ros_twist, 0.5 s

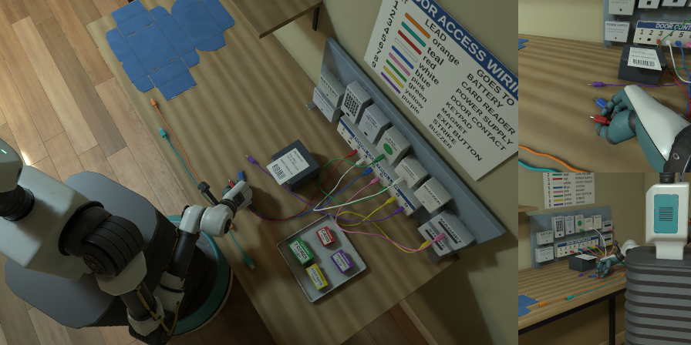R 346 -229 14, 30 49 -82, 86 -51 1, 8, tips 16 31 124, 15 63 125, 6 44 74, -10 40 66, -21 39 60. Base. Camera 44 -552 1216, 30 21 -93, 47 -88 -5

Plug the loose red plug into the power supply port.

twist: {linear: {x: 0.000, y: -0.002, z: 0.002}, angular: {x: 0.00, y: 0.00, z: 0.00}}
gripper: {position: 0.001}
thumb: {thumb_x: 0.003, thumb_y: 0.009, thumb_z: 0.001}
index: {index_x: 0.003, index_y: -0.014, index_z: 0.000}
middle: {middle_x: 0.000, middle_y: 0.000, middle_z: 0.000}
ring: {ring_x: 0.000, ring_y: 0.000, ring_z: 0.000}
little: {little_x: 0.000, little_y: 0.000, little_z: 0.000}
cmd_vel: {linear: {x: 0.000, y: 0.000}, angular: {z: 0.000}}
